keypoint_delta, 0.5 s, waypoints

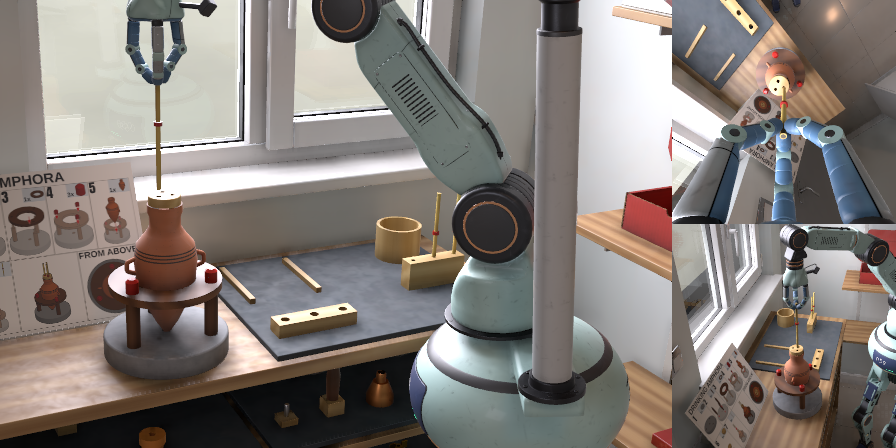R -274 331 1546, 0 100 -2, -73 -1 -69, 3, tips 0 -10 146, 8 5 146, -8 4 146. Base. Camera 830, 1 35 94, 100 -4 0

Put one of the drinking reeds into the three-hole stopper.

R500518501497501497504501503t500507496i491495495m510495494 B500500500
